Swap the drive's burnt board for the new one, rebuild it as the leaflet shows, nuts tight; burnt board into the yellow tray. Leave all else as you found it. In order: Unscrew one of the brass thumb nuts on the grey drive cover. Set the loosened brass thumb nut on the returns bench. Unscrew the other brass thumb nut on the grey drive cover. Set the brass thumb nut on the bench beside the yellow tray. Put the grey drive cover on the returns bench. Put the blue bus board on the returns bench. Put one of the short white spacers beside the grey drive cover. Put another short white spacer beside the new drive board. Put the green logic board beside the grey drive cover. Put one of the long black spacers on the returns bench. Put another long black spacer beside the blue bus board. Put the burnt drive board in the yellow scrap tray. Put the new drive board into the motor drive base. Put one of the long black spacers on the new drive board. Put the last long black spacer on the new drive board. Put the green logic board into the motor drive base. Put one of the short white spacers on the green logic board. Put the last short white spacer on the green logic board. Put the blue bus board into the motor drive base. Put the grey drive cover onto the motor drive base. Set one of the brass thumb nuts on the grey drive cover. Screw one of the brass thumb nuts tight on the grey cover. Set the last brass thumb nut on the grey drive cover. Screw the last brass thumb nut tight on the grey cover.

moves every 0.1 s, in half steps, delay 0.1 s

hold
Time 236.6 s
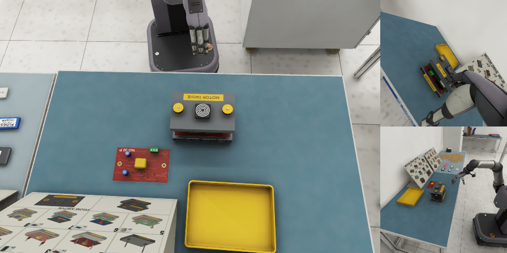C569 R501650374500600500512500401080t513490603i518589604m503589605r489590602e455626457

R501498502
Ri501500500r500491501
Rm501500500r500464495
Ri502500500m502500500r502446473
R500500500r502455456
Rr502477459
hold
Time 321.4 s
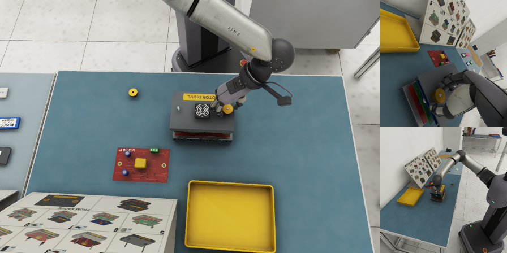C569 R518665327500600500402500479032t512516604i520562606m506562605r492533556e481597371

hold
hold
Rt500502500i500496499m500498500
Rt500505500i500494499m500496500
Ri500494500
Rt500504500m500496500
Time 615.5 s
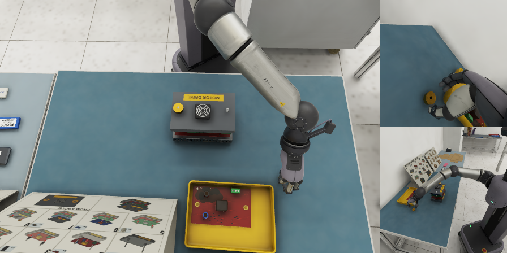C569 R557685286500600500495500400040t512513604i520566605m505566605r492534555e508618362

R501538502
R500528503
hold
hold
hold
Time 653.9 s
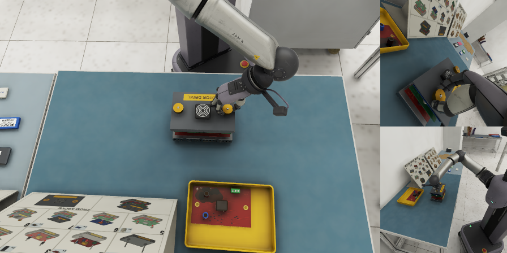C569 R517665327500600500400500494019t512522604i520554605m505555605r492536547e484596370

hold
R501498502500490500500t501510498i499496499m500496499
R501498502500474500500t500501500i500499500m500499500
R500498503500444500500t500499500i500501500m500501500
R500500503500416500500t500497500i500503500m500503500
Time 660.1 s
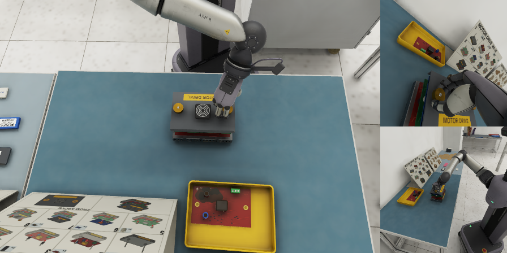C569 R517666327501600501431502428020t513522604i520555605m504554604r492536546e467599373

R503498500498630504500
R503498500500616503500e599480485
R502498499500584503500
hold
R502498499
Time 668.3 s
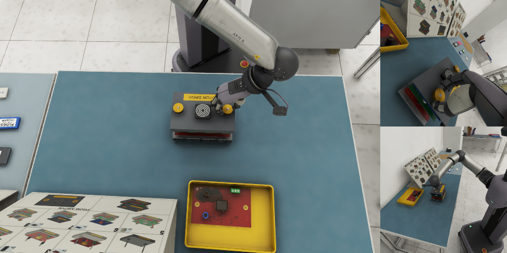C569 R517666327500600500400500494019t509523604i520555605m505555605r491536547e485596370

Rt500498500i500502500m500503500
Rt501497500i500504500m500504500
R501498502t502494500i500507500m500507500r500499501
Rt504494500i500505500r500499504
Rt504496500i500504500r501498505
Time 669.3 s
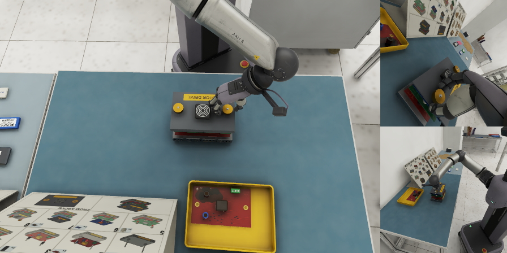C569 R517665327500600500400500495035t512515604i520563605m505563605r492534555e485596370

hold
hold
R501492502t500498500i500503500m500503500e504490505
R501486502t500493500i500508500m500508500e508484509
R501474502e510476515
R501466502500494500500e505474517
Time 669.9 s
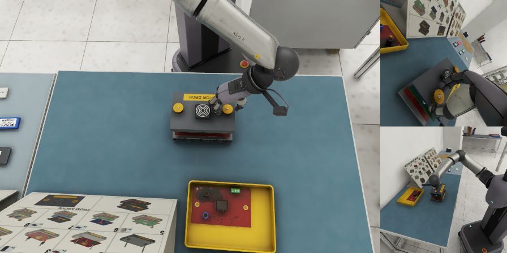C569 R517664327500600500400500495039t512514605i520566605m505566605r492534555e485594371

R500456503500466500500e483470523
R501450504500434500500e457470530
R501438507500408500500e432468541
R502426511500396500500e412480543
R502418520498392501500e398492547
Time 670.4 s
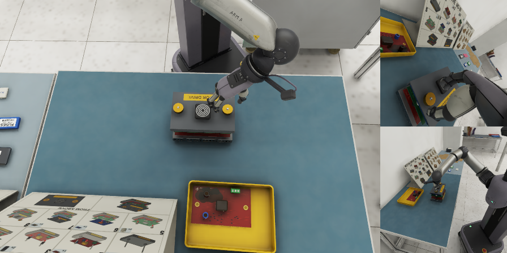C569 R517656327500600501406500466049t512508604i520571605m505571605r492534555e481589376

R503418527498392501500e391504548
R504424541498392501500e383534539
R506434556500390500500e379572524
R506452564500390500500e382608508
R503472564498396501500e399624501
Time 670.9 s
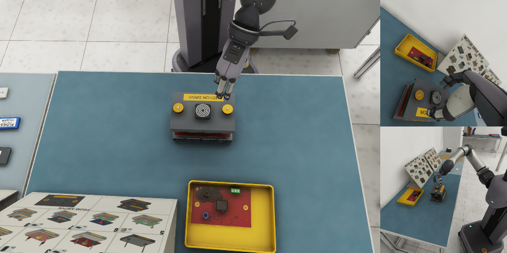C569 R518641333500600501456501410049t512508604i520571605m505571605r492534555e458592384

R501496550497424500500e429602501
R501512531497454500500
R502514517
hold
hold
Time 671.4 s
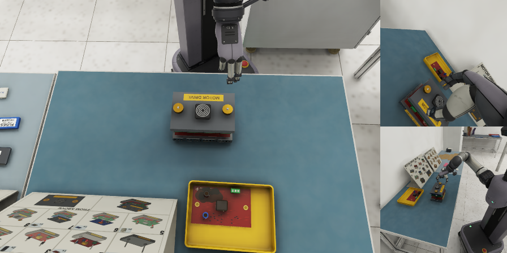C569 R518639342500600499504499400049t512508604i520571605m505571605r492534555e444609384

hold
hold
hold
hold
hold
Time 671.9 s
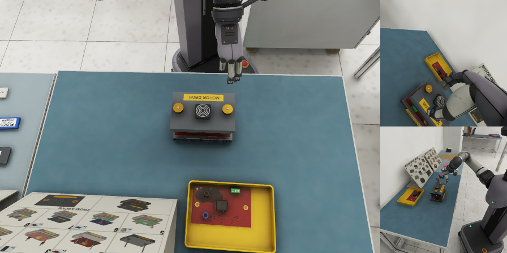C569 R518640342500600499505499400049t512508604i520571605m505571605r492534555e444610384

hold
hold
hold
hold
hold
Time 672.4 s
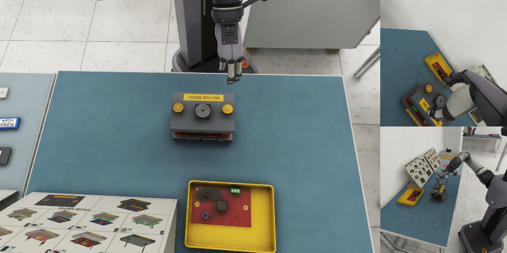C569 R518640342500600499505499400049t512508604i520571605m505571605r492534555e444610384

done
